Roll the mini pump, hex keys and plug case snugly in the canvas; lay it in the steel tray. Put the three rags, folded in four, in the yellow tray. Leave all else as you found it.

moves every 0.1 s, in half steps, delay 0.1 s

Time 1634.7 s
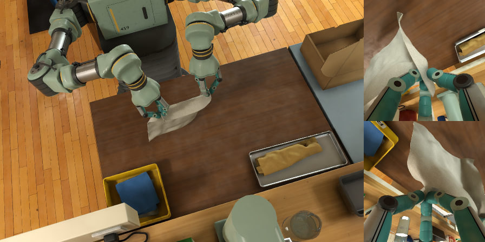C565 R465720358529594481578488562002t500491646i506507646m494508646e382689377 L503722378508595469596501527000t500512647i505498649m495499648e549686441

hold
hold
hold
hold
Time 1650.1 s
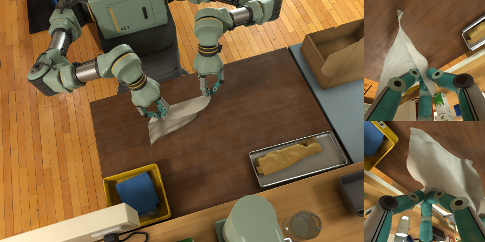C565 R465720358529594481578488562002t500491646i506507646m494508646e382689377 L503722378496592462600506503000t500512647i505498649m496499648e554694444

L504498503483548507500
L504498503483548507500e516566513
L504498503485548508500
L504498503485548508500
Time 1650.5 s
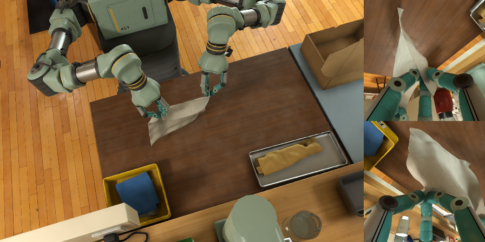C565 R465720358529594481578488562002t500491646i506507646m494508646e382689377 L504722378481588457597509477000t500512647i505499649m496499648e558703447

L502498502485550506500
L502498502483550505500
L502498502483548507500i467517472
L502500500483548507500
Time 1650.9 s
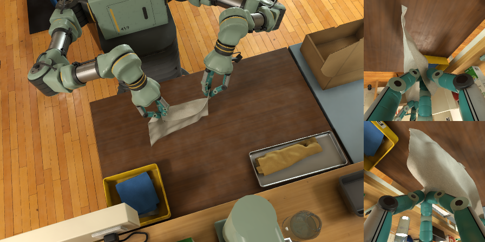C565 R465720358529594481578488562002t500491646i506507646m494508646e382689377 L504722378467584457587510452000t500512647i505499649m496499648e560712449

L502500500485548508500
L502498500485548508500
L502498500485548508500
L502498502483548507500
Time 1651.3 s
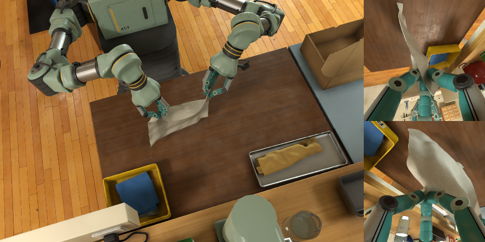C565 R465720358529594481578488562002t500491646i506507646m494508646e382689377 L504722378453578460572508431000t500512647i505499649m496499648e560718450

L502498500483550507500
L502498500483550505500
L500498500485546506500
L500498500489534504500
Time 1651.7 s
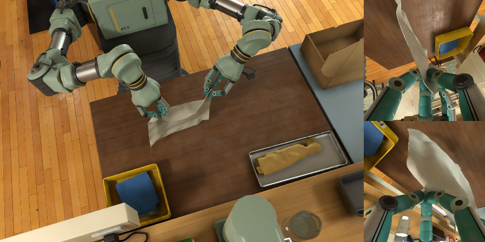C565 R465720358529594481578488562002t500491646i506507646m494508646e382689377 L505722378440573468551504414000t500512647i505499649m496499648e559723449

Lm531516473
hold
hold
hold
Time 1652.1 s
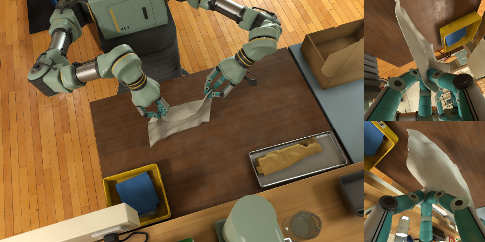C565 R465720358529594481578488562002t500491646i506507646m494508646e382689377 L505722378434571474538500407000t500512647i506499649m496499648e558724447

hold
hold
hold
hold
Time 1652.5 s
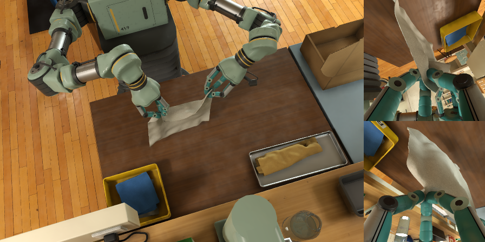C565 R465720358529594481578488562002t500491646i506507646m494508646e382689377 L505722378434570474537500407000t500512647i506499649m496499648e558724447

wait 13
R495508505 L495508505
R495520507502500500500 L495520507
R492532511 L495530507
R492534511504500501500 L492534509
R489530518504500503500 L489530516e497532506
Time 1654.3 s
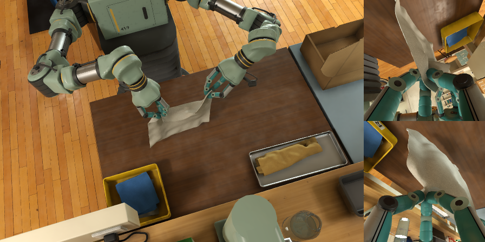C565 R464723359529594482578488562002t500491646i506507646m494508646e381690377 L505725379434571474538500407000t500512647i506499649m496499648e558726448

R484524526504500503500 L486526526
R480520533504500503500 L483520532
R480518535 L480518535
R480518535504500501500 L478516535
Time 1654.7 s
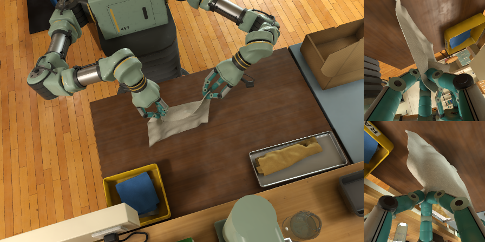C565 R463727362528595484578488561002t500491646i506507646m494508646e379692376 L503730382434571474537500407000t500512647i506499649m496499648e559731450

R480518535506500501500e488518496 L478518537
R477522539506498503500 L477522539500502500500
R475526542508498503500 L477528543500504498500
R474532544508500503500 L474532544
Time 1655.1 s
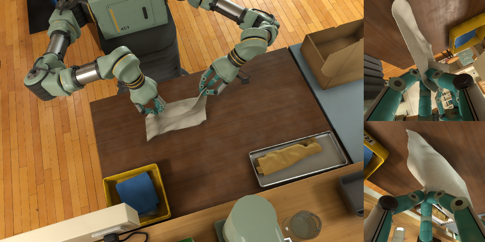C565 R460731367527595486578487561002t500491646i506507646m494508646e376694376 L500733387434571474538500407000t500512647i506499649m496499648e560734454

R474534546508500503500 L474532546500506498500
R474534546507500505500 L472534546
R474534546507500505500 L474534546502506498500
R475534542509500506500 L474534544t500477486
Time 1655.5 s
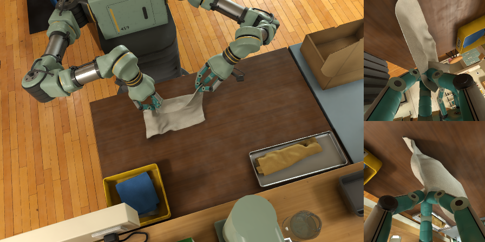C565 R456736374526596489578486561002t500491646i506507646m494508646e373696376 L497738394434571475535500406000t500512647i506499649m496499648e561737459

R475536540510500504500 L475534542502506498500
R477534539510498504500 L477534541
R477534539510498504500 L477534539500506498500
R477534539509498506500 L477534539500506498500
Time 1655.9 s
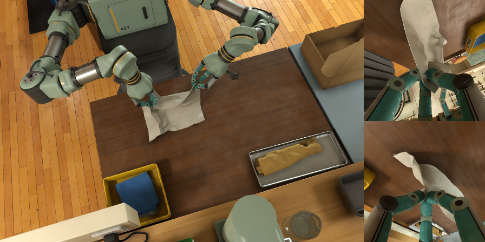C565 R453742380523597494578485560002t500491646i506507646m494508646e371698376 L493744400434572477533501406000t500512647i506499649m496500648e562741463

R478534537509500506500 L477532539500506498500
R478534537509500506500 L477534539
R480534537510500504500 L477534539500504498500
R480532537508500503500 L478532537500506498500
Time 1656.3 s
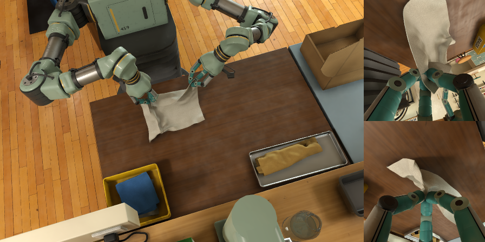C565 R450747386521598499578484560002t500491646i506507646m494508646e369701375 L490750406434572479530500405000t500512647i506499649m496500648e562744467

R480532535508500503500 L480530535
R480530533508500503500 L480530535500506498500
R480530533508500503500 L480530533e493526517
R480530533508500503500 L480530533500506498500e491526515
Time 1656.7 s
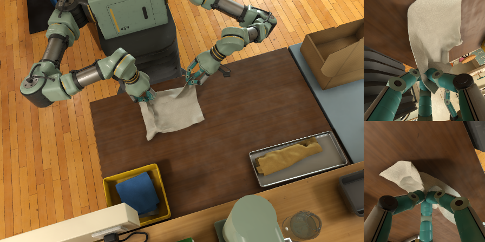C565 R447753392519598503579483559002t500492646i506507646m494508646e368703375 L487755412434573481528500404000t500512647i506499649m496500648e562747471

R480530533508500503500e496530499 L480530533e491526515
R480530533508500503500 L480530533500506498500
R482528534508500503500 L480528533
R486520524 L486520526500504498500
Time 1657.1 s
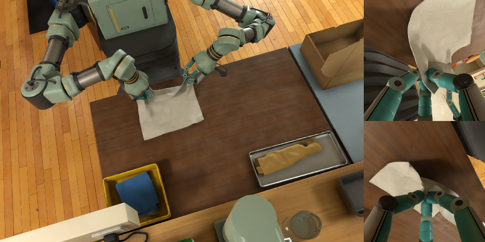C565 R444758397517598507579482559002t500492646i506507646m494508646e367707375 L485760417434574483525500403000t500512647i506499649m496500648e561751474

hold
hold
hold
hold
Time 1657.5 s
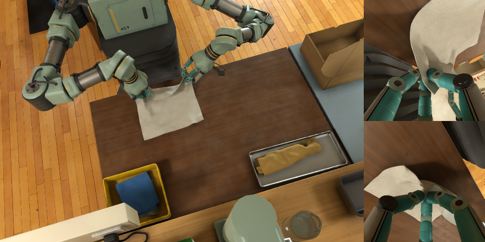C565 R443760399516598509579482558002t500492646i506507646m494508646e366709375 L483763420435574484524500403000t500512647i506499649m496500648e561753476

hold
hold
hold
R500498502
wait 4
R495498491497506504500 L501496482500498500500
R495498479497512506500 L506496464500496500500
R493498470494516509500 L511494449500494500500
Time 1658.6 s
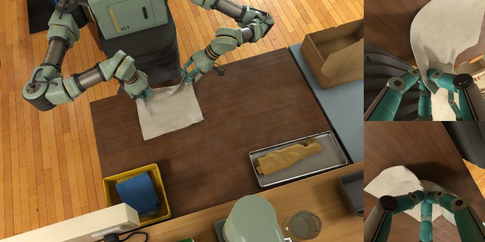C565 R443761399516598509580482558002t500492646i506507646m494508646e367709375 L483763419435574484524500403000t500512647i506499649m496500648e561753476

R494498464494518509500 L514496443500494500500
R497504459497520508500 L514502443500494498500
R502512452499520504500 L513510447500494498500
R505520446500520502500 L513516449500492498500
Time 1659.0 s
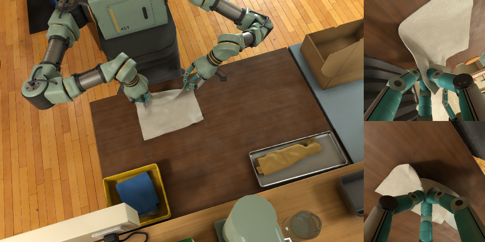C565 R442761394512599505585487551002t500492646i506507646m494508646e367706375 L485763411435574482527501404000t500512647i506499649m496500648e560753471

R505524444502520500500 L513520449500492500500
R507526448500516500500 L512522455e477526480
R508528455500512500500 L511526461498496500500e478526484
R509530461500508500500 L510528465e478526486
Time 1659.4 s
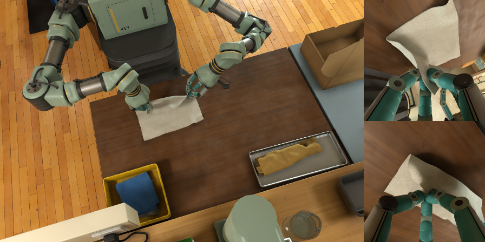C565 R443764386511599505590488541002t500492646i507507646m494508646e367709375 L487766403436574480530501405000t500512647i506499649m496500648e557755467

R508532465500508500500 L509530469498496500500
R508532465500506500500 L509530469
R508532465500506500500e512540500 L509530471
R504522474e510528500 L506520479
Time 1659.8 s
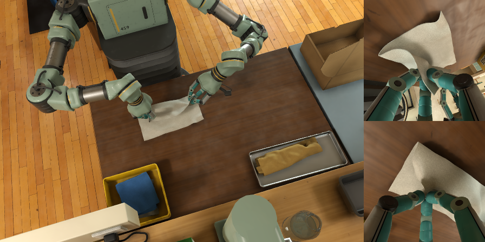C565 R445770379511599504592488538002t500492646i507507646m494508646e368713375 L489770397436574479532500405000t500512647i506499649m496500648e555759466

Re502520500
L499504496500498498500
hold
hold
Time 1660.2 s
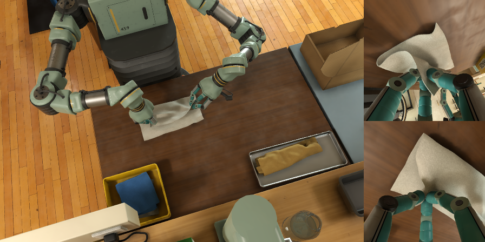C565 R446773376511599505592488536002t500492646i507507646m494508646e369717375 L490773394436574479532500405000t500512647i506499649m496500648e553760465

L498498502500500500500
hold
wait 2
R499504496500502500500 L498502498500500498500
R500510490 L499508492
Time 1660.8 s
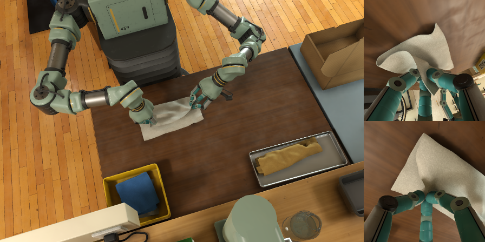C565 R446773376511599504593488536002t500492646i507507646m494508646e369717375 L490773394437574478532500405000t500512647i506499649m496500648e553760465

R501514484500502502500 L498512486501498496500
R501516482500502502500 L499514484501498496500
R501516482 L499516484501498496500
R501518484498502502500 L498516486501498496500
